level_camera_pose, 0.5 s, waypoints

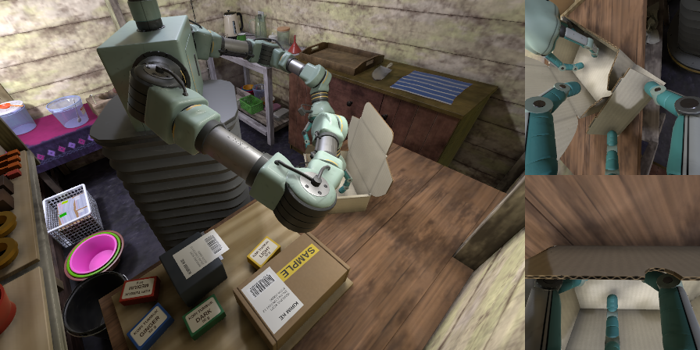R 181 597 547, 13 99 -1, 45 -5 89, 50, tips 0 -35 145, 25 14 145, -31 17 147. L 188 543 731, 4 74 -67, -89 34 31, 103, tips 0 59 147, 51 -30 147, -53 -31 147. Base. Camera 1435, -4 68 73, 100 6 0
R545649387513599499545495589050t500500500i500500500m500500500 L547636433504574433411534531103t500500500i500500500m500500500 B500500500

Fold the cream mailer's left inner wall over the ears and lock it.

R545652387514599500545493589054t500501501i504503502 L547635428505560420412540525111t500503500i503499500m497499500
